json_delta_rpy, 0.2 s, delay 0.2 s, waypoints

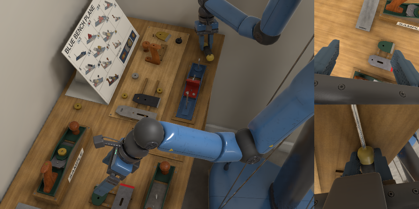R 312 -440 26, -7 24 -97, -97 -26 0, 29. L 631 353 289, 56 12 -82, -6 -98 -19, 94. Base. Camera 456 839 1269, 4 -60 -80, -100 -6 0

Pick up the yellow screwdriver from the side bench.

{"right": {"position": {"x": 44.9, "y": 24.2, "z": 67.5}, "rotation": {"roll": 2.1, "pitch": -7.3, "yaw": -0.5}, "grip": 0.23}, "left": {"position": {"x": 5.0, "y": -93.6, "z": -18.8}, "rotation": {"roll": -7.1, "pitch": -1.4, "yaw": -10.6}, "grip": 0.56}, "base": {"forward": 0.5, "left": 0.0, "turn_left": 0.0}}
